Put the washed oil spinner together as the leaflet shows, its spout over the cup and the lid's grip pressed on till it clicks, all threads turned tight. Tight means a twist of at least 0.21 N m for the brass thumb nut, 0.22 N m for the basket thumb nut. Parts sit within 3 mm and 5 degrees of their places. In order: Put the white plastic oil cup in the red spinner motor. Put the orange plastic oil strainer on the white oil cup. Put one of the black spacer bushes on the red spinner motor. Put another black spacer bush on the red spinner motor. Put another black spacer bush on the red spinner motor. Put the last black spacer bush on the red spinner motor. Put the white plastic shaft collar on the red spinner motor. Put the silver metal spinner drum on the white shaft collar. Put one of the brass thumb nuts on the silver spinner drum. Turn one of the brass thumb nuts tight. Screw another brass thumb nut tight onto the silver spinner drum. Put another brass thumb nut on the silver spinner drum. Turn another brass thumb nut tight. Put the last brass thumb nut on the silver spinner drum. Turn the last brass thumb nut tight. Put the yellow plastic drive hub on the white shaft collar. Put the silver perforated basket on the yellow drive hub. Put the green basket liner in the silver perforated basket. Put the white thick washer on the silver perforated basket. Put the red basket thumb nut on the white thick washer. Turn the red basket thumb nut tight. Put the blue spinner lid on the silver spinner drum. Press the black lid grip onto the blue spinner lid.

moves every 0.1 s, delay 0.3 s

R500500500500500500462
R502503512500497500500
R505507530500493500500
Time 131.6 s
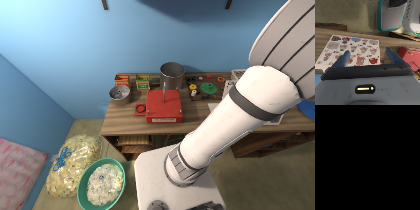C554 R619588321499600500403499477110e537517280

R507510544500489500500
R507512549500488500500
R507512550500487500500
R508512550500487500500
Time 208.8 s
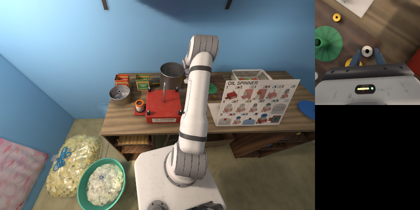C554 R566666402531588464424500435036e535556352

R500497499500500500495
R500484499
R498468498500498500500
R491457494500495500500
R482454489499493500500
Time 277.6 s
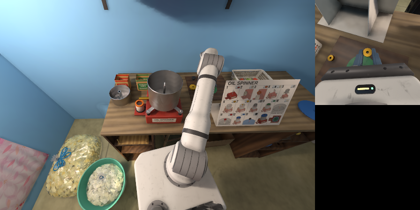C554 R598654402528570434408501461025e553577359

R468492479500520501500
R470492478501520501500
R471492478500520500500
R470492478500520500500
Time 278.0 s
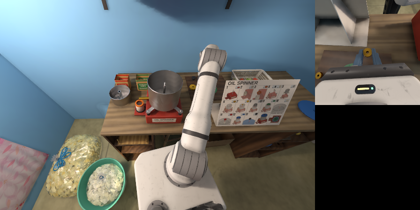C554 R584650393509569428401501489025e551569356

R471492477500520501500
R473492475500520501500
R474492475500520501500
R474492475500519500500
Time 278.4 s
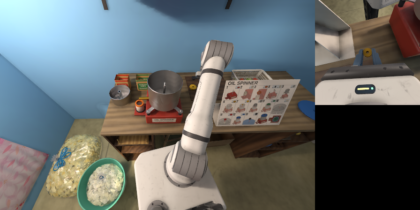C554 R571647384488570429402501518025e550559350

R475492475500519500500
R477492474500520500500
R478492474500520501500
R478491474500519501500
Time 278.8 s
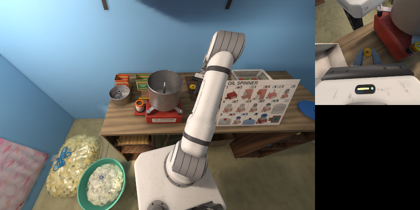C554 R559643374468569436411500545025e549548341

R479491473500519500500
R480492473500519500500
R480492473500519500500
R480492474500519500500
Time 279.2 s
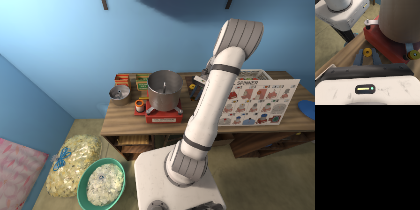C554 R549640363450569448428500569025e548538330

R481492475500518500500
R484493478500516501500
R488494483500513501500
R493497491
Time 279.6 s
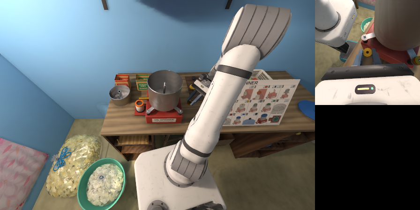C554 R540636352438570464451500587025e545528316

R498499497500502500500
R500500500
hold
hold
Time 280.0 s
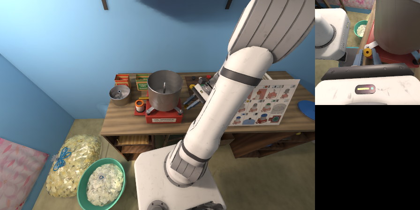C554 R534634345432569477468500595025e542523306

hold
hold
R492501497
R484502495
R482502495
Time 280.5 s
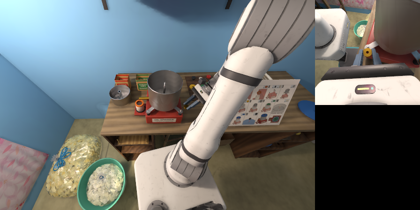C554 R534634344432569477468500595025e542523306

R486502496
R493503498
R498505499
R500506500
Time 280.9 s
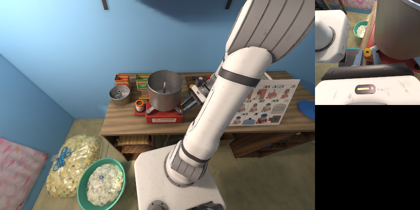C554 R529635343432569477468500595025e540522305

R500506500
R500507500
R500508500
R500505500
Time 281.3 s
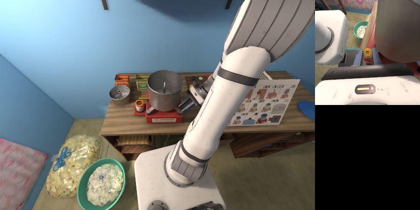C554 R527637342432569477468500595025e540523306

hold
hold
R499503500500500499510
hold
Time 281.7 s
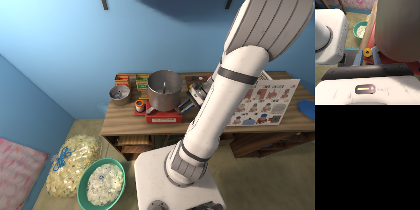C554 R527639342431569477468500595025e541524308

R500503500
R501502501
R507500501
R515500502500500500493
R515500504
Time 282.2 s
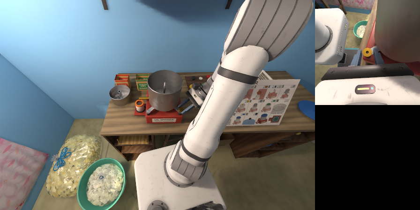C554 R527640342432569477468500595035e541524308

R507500507
R490500504
R472500494
R470500488
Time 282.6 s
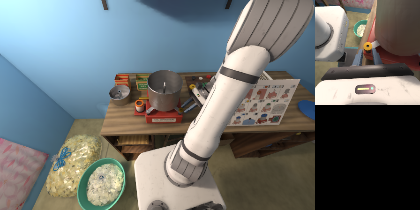C554 R532640344431569477468500595028e543525309

R483501491
R507500497
R527500506
R529500510
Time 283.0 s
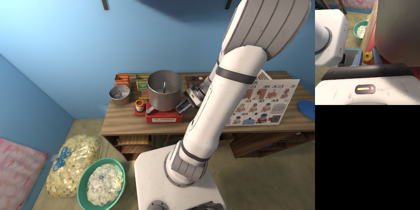C554 R524640341432569476467500594028e540523308

R516500509
R493499503
R472500494
R471500489
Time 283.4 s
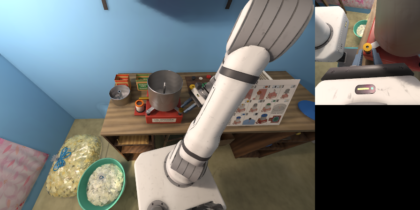C554 R532640344431569477468500595028e543525309

R483501491
R506500497
R527500506
R530500510
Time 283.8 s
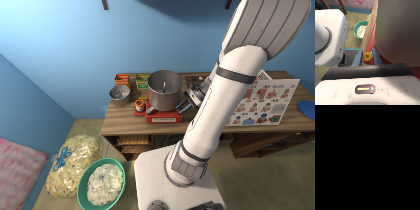C554 R524640341432569476467500595028e540523308

R516500510
R493499503
R472500494
R471500488
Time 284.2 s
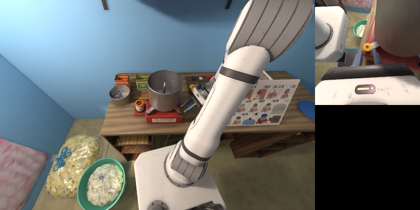C554 R532640344431569477468500595028e543525309

R483501491
R506501498
R528500506
R529499510
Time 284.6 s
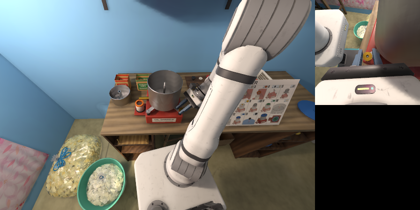C554 R524640341432569476467500595028e540523308

R516499509
R492500504
R472501495
R471500488
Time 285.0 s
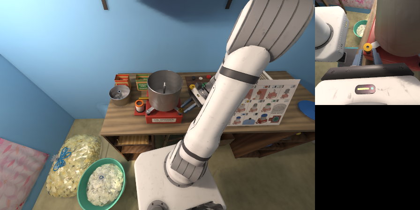C554 R532640344431569477468500595028e542524309

R483501491
R506500498
R528499506
R529500510
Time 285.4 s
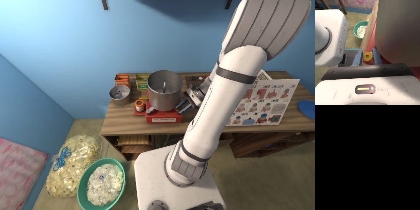C554 R524640341432569476467500595028e540523308

R516500509
R493500504
R472500495
R471500488
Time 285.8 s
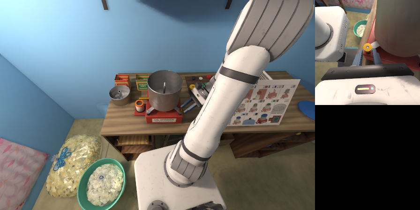C554 R532640344431569477468500595028e543525309

R483501491
R506500498
R528499506
R529500510
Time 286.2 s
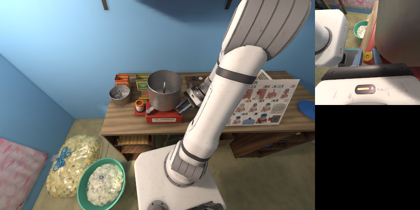C554 R524640341432569476467500595028e540523308

R516500509
R493500504
R472500495
R471500488
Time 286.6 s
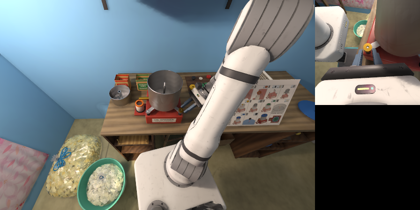C554 R532640344431569477468500595028e543525309

R482501490
R506501498
R528500506
R529500510
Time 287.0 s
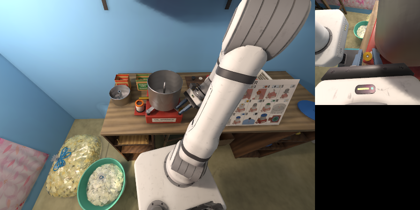C554 R524640341432569476467500595028e540523308

R516499509
R493499504
R472500495
R471500488
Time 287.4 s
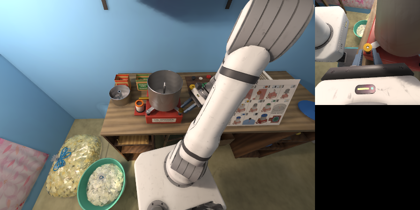C554 R532640344431569477468500595028e543525309

R483501491
R506501498
R528500506
R529500511
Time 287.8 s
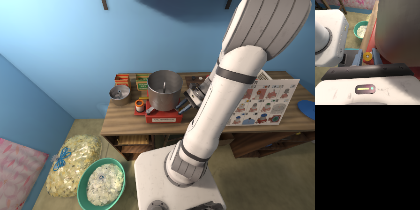C554 R524640341432569476467500595028e540523308

R516500509
R493500503
R472500494
R471499488
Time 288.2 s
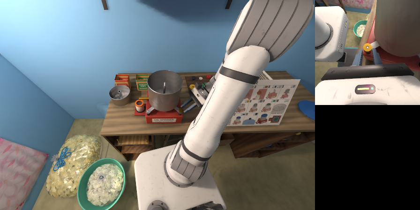C554 R532640344431569477468500595028e543525309

R483501491
R506501498
R528499506
R529499510
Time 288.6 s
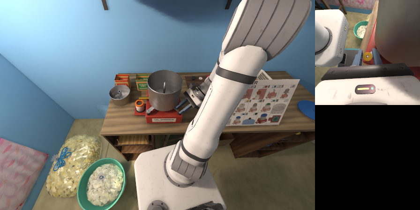C554 R524640341432569476467500595028e540523308

R516500509
R493500504
R472500495
R472500488
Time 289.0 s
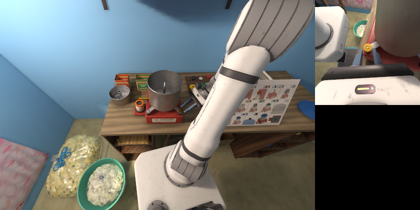C554 R532640344431569477468500595028e543524309

R483501491
R499501497
R510500503
R510499505
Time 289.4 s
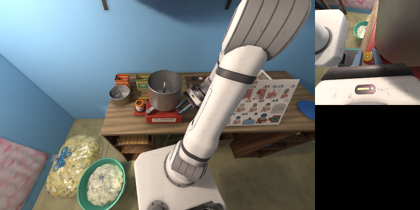C554 R524640341432569476467500595028e540523308

hold
R501500501
hold
hold
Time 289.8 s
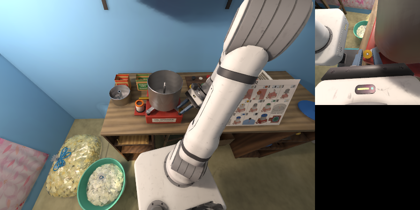C554 R526640342432569477468500595028e540524307

R512500502
R522500504
R516500507
R500500506
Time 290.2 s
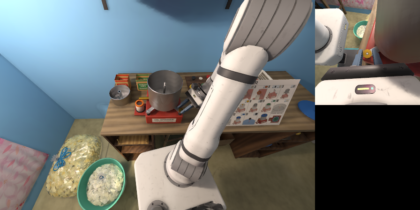C554 R527640342432569477468500595028e541524308

R480500499
R469500490
R476500489
R493501493
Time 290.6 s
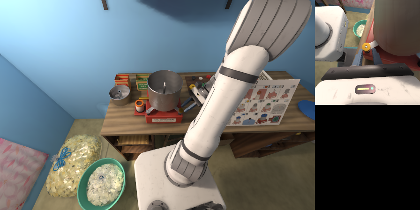C554 R531640345432569477468500595028e543525310

R518500502
R532499509
R524500510
R505500507
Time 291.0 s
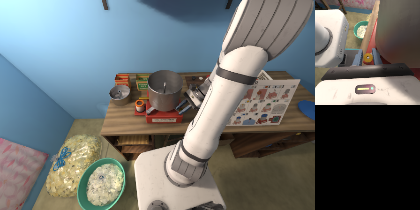C554 R525640341432569477468500595029e539523307

R481500500
R468500491
R476500489
R493501493
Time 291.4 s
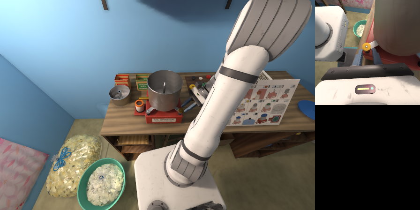C554 R531640344431569477468500595028e543525309

R518500501
R532500509
R525500511
R507499508
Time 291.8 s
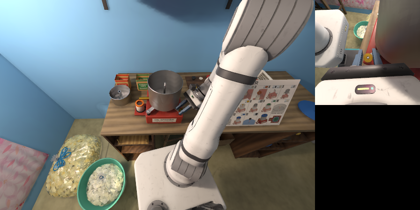C554 R525640341432569477468500595029e539523307

R481499499
R468500491
R475501487
R484504491
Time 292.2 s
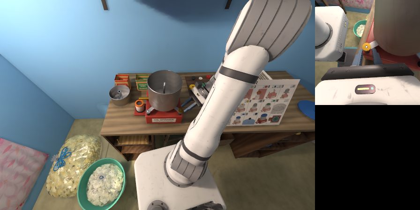C554 R531640345431569477468500595028e543525310

R505500499
R513499505
R508500505
R504500502
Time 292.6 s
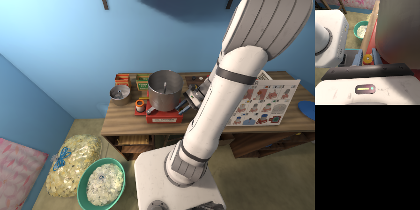C554 R524640340432569476467500595028e539523307

hold
hold
R500500500500494500500
R500499500500488500500
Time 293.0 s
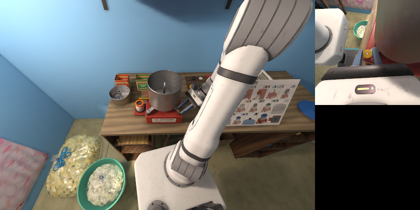C554 R526640342432569477468500595028e540524308

R500500500500486500500
R501500500500487500500
R501500500500492500500
hold
